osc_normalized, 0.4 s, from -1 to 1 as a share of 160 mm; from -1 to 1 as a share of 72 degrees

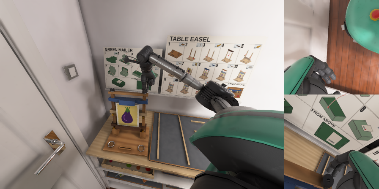R 483 -370 1163, -18 18 -97, 57 -78 -25, 32, tips 14 23 124, 24 70 126, 7 69 125, -10 42 56, -22 42 50. L 4 360 482, -68 16 -72, -73 -9 67, 25, tips 15 -27 124, 21 -67 126, 4 -66 125, -12 -68 122, -27 -70 109. Base. Head -36 31. Camera 83 -53 1450, 68 -50 -53, -59 -81 1

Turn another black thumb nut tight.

[0.000, 0.000, 0.000, 0.022, -0.017, 0.145, 0.35, -0.001, 0.012, 0.002, 0.000, -0.007, 0.000, 0.000, 0.000, 0.000, 0.001, -0.009, 0.038, 0.002, -0.007, 0.027, 0.000, 0.000, 0.000, 0.000, 0.000, 0.000, 0.48, 0.000, 0.000, 0.000, 0.000, 0.000, 0.000, 0.000, 0.000, 0.000, 0.000, 0.000, 0.000, 0.000, 0.000, 0.000, 0.000, 0.000, 0.000, 0.000, 0.000]
